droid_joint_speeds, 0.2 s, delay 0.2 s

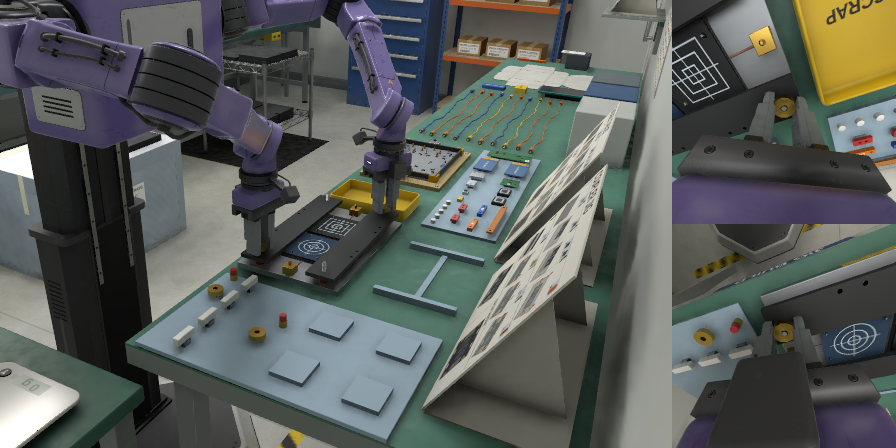R joints 90 7 60 113 -82 -75 -41, 290 32 53, 1 0 -100, 15 99 0, 25. L joints 108 63 39 111 -78 -64 31, 428 321 55, 0 0 -100, 54 84 0, 25. Torso joints 818. Base. Camera 846 -834 597, -38 82 -44, 90 44 4

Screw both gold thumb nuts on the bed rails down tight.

[0.11, -0.01, -0.06, 0.04, -0.01, 0.16, 1.93, 0.86, -0.06, 0.05, 0.10, 0.01, 0.00, -0.07, -1.84, 0.87, -0.008, 0.000, 0.000, 0.00]
